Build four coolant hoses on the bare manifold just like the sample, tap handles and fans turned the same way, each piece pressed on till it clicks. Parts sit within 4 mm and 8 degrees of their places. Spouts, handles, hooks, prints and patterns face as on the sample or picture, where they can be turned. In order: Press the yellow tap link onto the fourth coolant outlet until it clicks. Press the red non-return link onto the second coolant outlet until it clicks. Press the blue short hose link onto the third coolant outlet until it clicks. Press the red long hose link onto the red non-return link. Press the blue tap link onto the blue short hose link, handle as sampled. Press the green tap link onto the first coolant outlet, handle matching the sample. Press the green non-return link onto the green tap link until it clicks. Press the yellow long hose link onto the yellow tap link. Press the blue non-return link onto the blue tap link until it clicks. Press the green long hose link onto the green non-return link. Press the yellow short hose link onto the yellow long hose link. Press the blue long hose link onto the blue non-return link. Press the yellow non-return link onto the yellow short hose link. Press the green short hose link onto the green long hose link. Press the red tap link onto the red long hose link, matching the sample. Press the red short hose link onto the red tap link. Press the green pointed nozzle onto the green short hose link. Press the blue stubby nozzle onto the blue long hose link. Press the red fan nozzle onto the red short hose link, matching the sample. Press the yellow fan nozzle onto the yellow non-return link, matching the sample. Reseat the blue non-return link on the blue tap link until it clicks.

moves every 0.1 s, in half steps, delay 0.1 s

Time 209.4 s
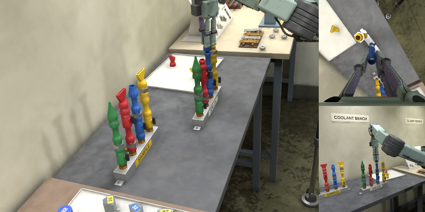C530 R528617558500600499551499414023e592589503

R498526501
R498526501
R500526500
R500532500
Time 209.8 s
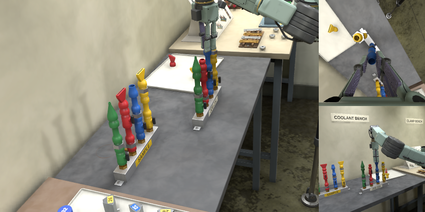C530 R528621558500600500551500414023e592591502

R498536499
R498534501
R498536499
R498538499
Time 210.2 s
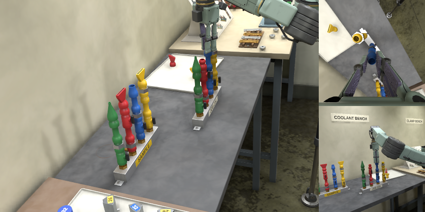C530 R528622558499600499551500414023e592591502

R498538499501500498500
hold
hold
R496522499
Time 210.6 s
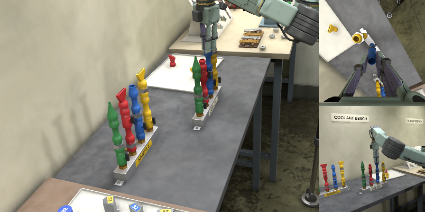C530 R528622558499600500551500414023e592592502

R498508499
R498502501
R500498500
R500496500
hold
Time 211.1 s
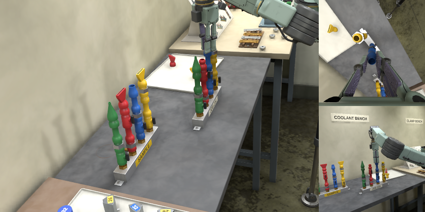C530 R528621558500600500551500414023e592592502

hold
R500496500500500500512
hold
hold
hold
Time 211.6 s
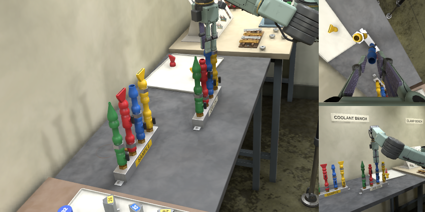C530 R528621558500600500551500414035e592591503

hold
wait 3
R500490500
R501474502
R499456504500498500500
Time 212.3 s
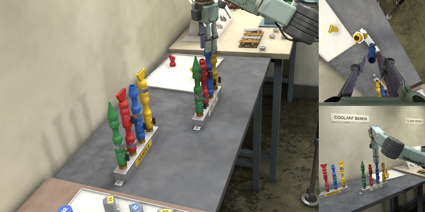C530 R528618558500600500551500414035e591590503

R497448511500494500500
R488462532500484500500e485460527
R480482560500472500486
R471506583500462500500
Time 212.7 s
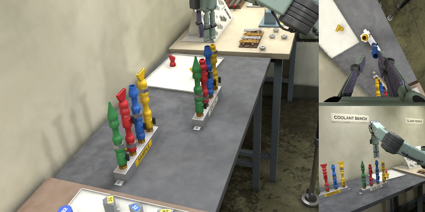C530 R525611564500600500560500420034e588583509

R466522595500456500500
R466532599500452500500e439484550
R466534601501452502500e432498553
R465536597501454502500e427516552
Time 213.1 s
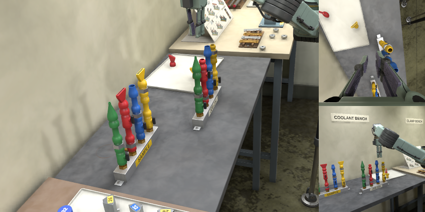C530 R519616585501600500583499444021e576579519

R466538599501452502500e425522557
R466542601501452502500e430516561
R468542599501454502500e433524563
R466544599501452502500e437524570
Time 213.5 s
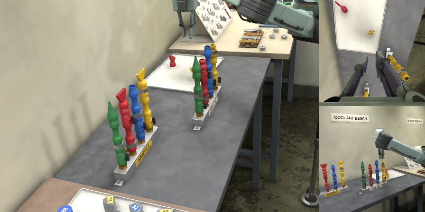C530 R512624605500600499597500475021e560583533

R466546595502454501500
R468546594502454501500
R467546597501454502500e451524578
R465550597501454502500e448540581
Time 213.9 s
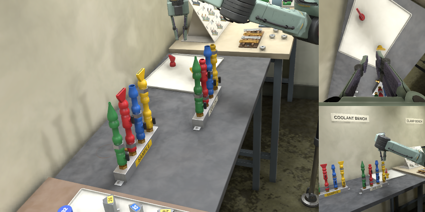C530 R505634625500600499600500508021e550586549

R466554595500456500500
R469558590500456500500
R471560587501458502500
R471566581503460503500
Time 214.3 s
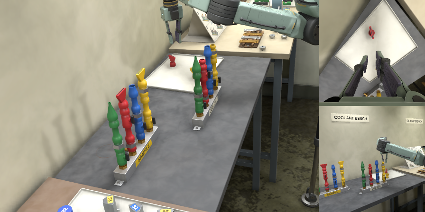C530 R499645645501600499592500539021e542593567

R474568570501466502500
R482558547501478502500
R491544527501488502500
R496524507502494501500
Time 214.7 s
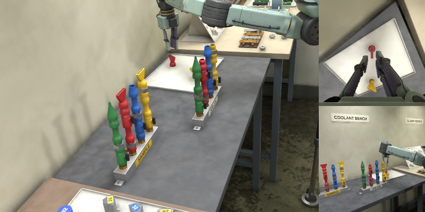C530 R495657655500600499584500554021e539599577

R498510501
hold
R500500500
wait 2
R500516500
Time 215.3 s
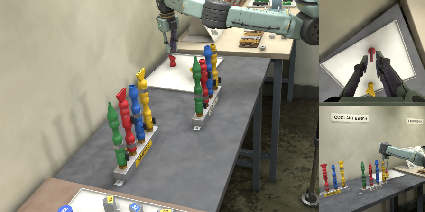C530 R495658656500600500583500555021e539599577

R500534500
R499550498
R499550498
R500542500
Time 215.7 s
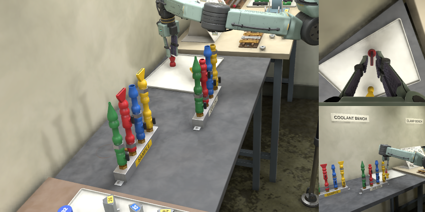C530 R495667655500600500583500555021e538603576

R500528500500502500479
R501516502
hold
R500502500
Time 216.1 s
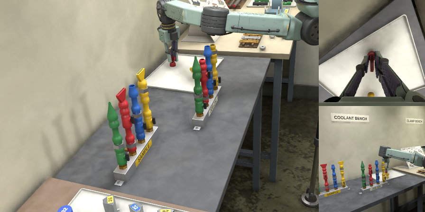C530 R495671656500600500584500554008e538605576

hold
hold
hold
hold
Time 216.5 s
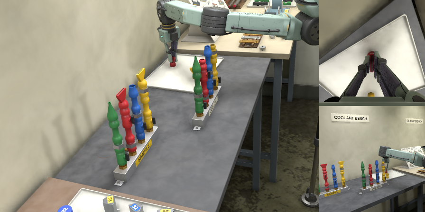C530 R495671656500600500584500554008e538605576

R499488498
R500472494
R503446481500504500500
R507426465500508500500
